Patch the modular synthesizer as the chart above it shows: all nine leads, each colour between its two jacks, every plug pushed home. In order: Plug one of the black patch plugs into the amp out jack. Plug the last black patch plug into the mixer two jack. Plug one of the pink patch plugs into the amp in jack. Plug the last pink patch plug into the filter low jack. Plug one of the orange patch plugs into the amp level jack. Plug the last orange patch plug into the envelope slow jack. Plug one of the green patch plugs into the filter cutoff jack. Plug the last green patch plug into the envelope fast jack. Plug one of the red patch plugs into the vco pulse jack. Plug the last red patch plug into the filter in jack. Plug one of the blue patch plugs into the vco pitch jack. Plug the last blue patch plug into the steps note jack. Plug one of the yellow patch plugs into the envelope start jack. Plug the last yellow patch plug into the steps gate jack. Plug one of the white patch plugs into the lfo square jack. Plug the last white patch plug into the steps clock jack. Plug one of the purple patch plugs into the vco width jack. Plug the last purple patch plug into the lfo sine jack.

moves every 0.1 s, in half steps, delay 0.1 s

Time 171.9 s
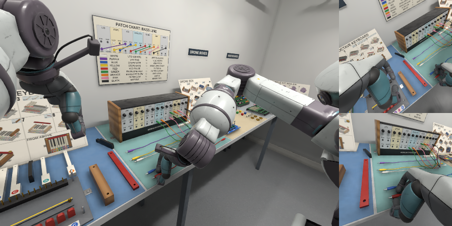C521 R498611366466594493492504600011t524536633i526580635m509554593e582521428 L449551336525596491550480416009t524462633i526421635m509445593e458539214

hold
hold
R500502500t501501500i500499500
Rt500504500i500496500
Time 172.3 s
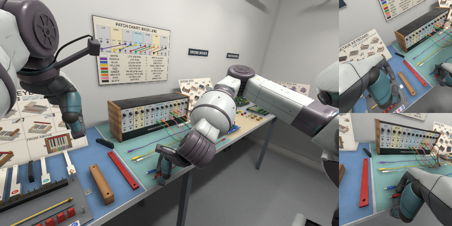C521 R499611366466594493492505600011t524536633i526580635m509554593e583522428 L449551337525596491550480416009t524462633i526421635m509445593e458539214

Rt500504500
Ri500496500
Rt500502500i500496500
Rt500502500i500496500
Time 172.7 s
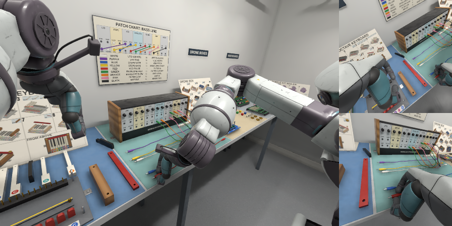C521 R499611366466594493492505600005t524540633i526576635m509554593e583522428 L449551337525596491550480416009t524462633i526421635m509445593e458539214

Rt500503500i500496500
Rt500503500i500495500
Rt500504500
Rt500504500i500495500
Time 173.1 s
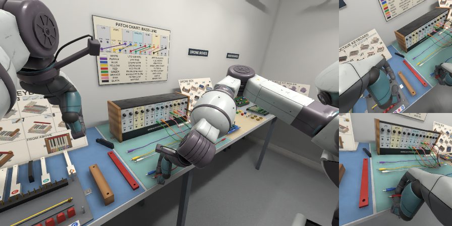C521 R499611366466594493492505600000t524543633i527572635m509554593e583522428 L449551337525596491550480416009t524462633i526421635m509445593e458539214

Rt500504500i500495500
Rt500500499i500499499
Rt501504498i501496498m500500498
Rt501508496i501493496m500499496
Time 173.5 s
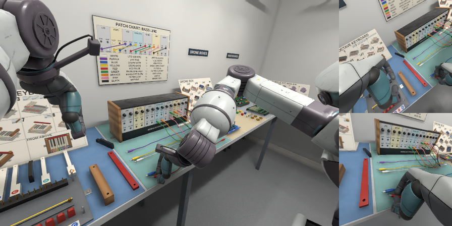C521 R499611366466594493492505600000t524544633i527569635m509554593e583522428 L449551336525596491550480416009t524462633i526421635m509445593e458539214

R500502500t501506498i501494498
Rt501505498i501495498m500500496
Rt501504498i501496498m500500496
R500504500t501505498i501495498m500500496
